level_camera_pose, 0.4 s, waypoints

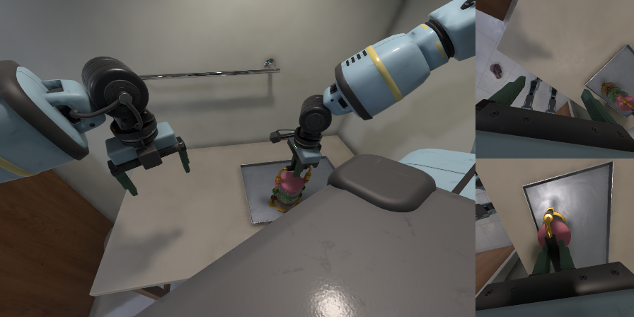R 185 431 371, 0 100 1, -14 -1 99, 17. L -176 317 252, 0 100 0, 84 0 54, 110. Base. Camera 1409, 0 71 70, 100 0 0
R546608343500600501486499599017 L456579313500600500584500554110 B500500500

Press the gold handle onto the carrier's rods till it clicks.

R546610343500600500486500599000
